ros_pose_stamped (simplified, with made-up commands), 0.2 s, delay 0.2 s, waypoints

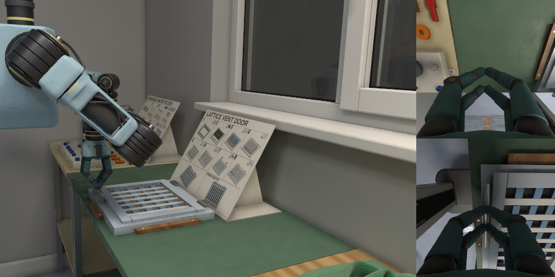R 239 80 68, 0 0 -100, 100 2 0, 0, tips 19 -4 131, 19 6 131, -19 5 131, -19 -5 131. L 351 376 136, 0 0 -100, 0 -100 0, 0, tips 19 6 130, 19 -7 131, -19 -9 130, -19 5 130. Base. Camera 5 -1097 421, 45 87 -18, 89 -46 3
right_pose: {position: {x: 0.2388, y: 0.0801, z: 0.0682}, orientation: {x: -0.701, y: -0.713, z: -0.002, w: 0.001}}
right_gripper: {position: 0.0000}
right_thumb: {thumb_x: 0.0186, thumb_y: -0.0044, thumb_z: 0.1313}
right_index: {index_x: 0.0186, index_y: 0.0056, index_z: 0.1310}
right_middle: {middle_x: -0.0186, middle_y: 0.0052, middle_z: 0.1313}
right_ring: {ring_x: -0.0186, ring_y: -0.0050, ring_z: 0.1307}
left_pose: {position: {x: 0.3509, y: 0.3756, z: 0.1356}, orientation: {x: 1.000, y: -0.002, z: -0.001, w: 0.001}}
left_gripper: {position: 0.0000}
left_thumb: {thumb_x: 0.0185, thumb_y: 0.0062, thumb_z: 0.1301}
left_index: {index_x: 0.0186, index_y: -0.0070, index_z: 0.1306}
left_middle: {middle_x: -0.0186, middle_y: -0.0085, middle_z: 0.1304}
left_ring: {ring_x: -0.0186, ring_y: 0.0046, ring_z: 0.1302}
base: {forward: 0.0000, left: 0.0000, turn_left: 0.000}

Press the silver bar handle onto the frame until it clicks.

right_pose: {position: {x: 0.2387, y: 0.0800, z: 0.0570}, orientation: {x: -0.705, y: -0.709, z: 0.000, w: 0.001}}
right_thumb: {thumb_x: 0.0186, thumb_y: 0.0022, thumb_z: 0.1289}
right_index: {index_x: 0.0186, index_y: -0.0024, index_z: 0.1278}
right_middle: {middle_x: -0.0186, middle_y: -0.0049, middle_z: 0.1272}
right_ring: {ring_x: -0.0186, ring_y: 0.0027, ring_z: 0.1276}
left_pose: {position: {x: 0.3515, y: 0.3761, z: 0.1351}, orientation: {x: 1.000, y: -0.002, z: 0.001, w: 0.000}}
left_thumb: {thumb_x: 0.0185, thumb_y: 0.0036, thumb_z: 0.1293}
left_index: {index_x: 0.0186, index_y: -0.0039, index_z: 0.1288}
left_middle: {middle_x: -0.0186, middle_y: -0.0053, middle_z: 0.1288}
left_ring: {ring_x: -0.0186, ring_y: 0.0007, ring_z: 0.1286}
base: {forward: 0.0001, left: 0.0001, turn_left: 0.000}
